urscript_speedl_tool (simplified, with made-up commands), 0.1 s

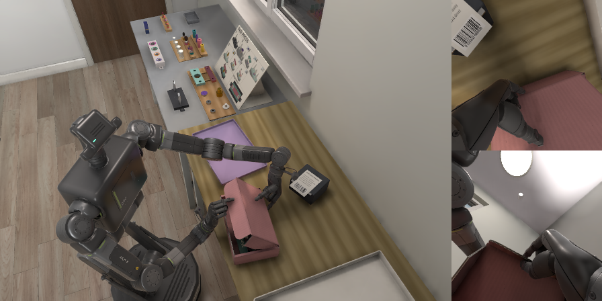R -4 1227 774, 90 -32 29, -30 -95 -10, 0, tips 15 40 124, 16 56 126, 7 45 62, -10 43 56, -22 42 51. L 130 1297 805, -67 46 -57, -50 -86 -10, 67, tips 15 9 124, 15 -102 125, 7 -44 74, -10 -40 66, -22 -39 59. Base. Camera 2304, -2 76 65, 100 2 0

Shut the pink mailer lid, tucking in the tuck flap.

right: speedl(in_tool([0.002, -0.019, -0.002, 0.24, 0.01, -0.01]), a=5)
right: rq_move(255)
right: set_thumb([-0.002, -0.021, -0.001])
right: set_index([0.001, 0.015, -0.004])
right: set_middle([0.000, 0.000, 0.000])
right: set_ring([0.000, 0.000, 0.000])
right: set_little([0.000, 0.000, 0.000])
left: speedl(in_tool([0.001, -0.002, -0.003, 0.08, 0.03, 0.05]), a=5)
left: rq_move(87)
left: set_thumb([0.000, 0.000, 0.000])
left: set_index([0.000, 0.000, 0.000])
left: set_middle([0.000, 0.000, 0.000])
left: set_ring([0.000, 0.000, 0.000])
left: set_little([0.000, 0.000, 0.000])
set_base([0.000, 0.000, 0.00])
